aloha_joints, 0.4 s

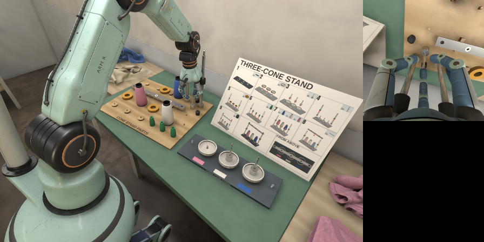R joints 1 27 96 -6 42 -66, 517 -24 867, 8 -7 -99, 34 94 -4, 31, tips 0 -23 146, 21 12 146, -21 12 147. Torso joints 210. Base. Camera -157 -409 1397, 62 42 -66, 55 -84 -1
[0.010, 0.475, 1.677, -0.108, 0.736, -1.155, 0.22, 0.000, -0.023, 0.146, 0.021, 0.012, 0.146, -0.021, 0.012, 0.147, 0.210, 0.000, 0.000, 0.000]

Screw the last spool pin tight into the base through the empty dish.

[0.009, 0.477, 1.678, -0.109, 0.732, -1.153, 0.16, 0.000, -0.019, 0.146, 0.017, 0.010, 0.146, -0.016, 0.009, 0.147, 0.210, 0.000, 0.000, 0.000]
